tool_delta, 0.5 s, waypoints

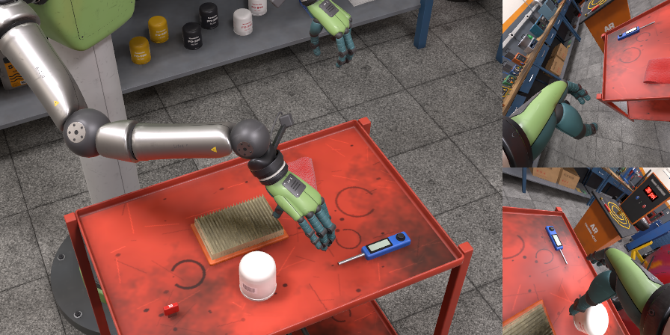R 74 1151 945, 1 100 0, 85 -1 -52, 96, tips 15 -12 123, 21 106 124, 4 106 125, -13 107 122, -28 104 102. L 155 1101 1408, 1 100 0, -80 1 60, 50, tips 15 -14 125, 24 -79 126, 6 -80 125, -10 -40 66, -22 -39 60. Camera 1275, -2 72 69, 100 2 0

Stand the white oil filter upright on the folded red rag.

R414457509500500515500 L501500500500500500501t500500500i500500500m500500500l500500500
